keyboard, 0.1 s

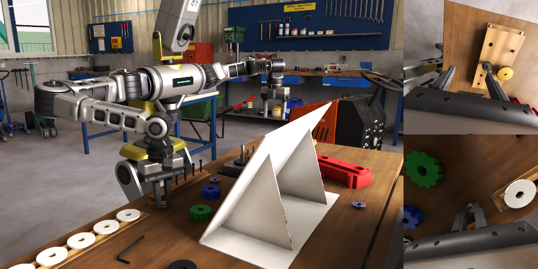R -111 393 816, 1 100 0, -85 1 -53, 17. L 303 281 1394, 0 100 0, 80 0 -60, 70. Base. Camera 412, 0 25 97, 100 2 0

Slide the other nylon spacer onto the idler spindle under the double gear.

R> d9 r14 w10 e1 x17
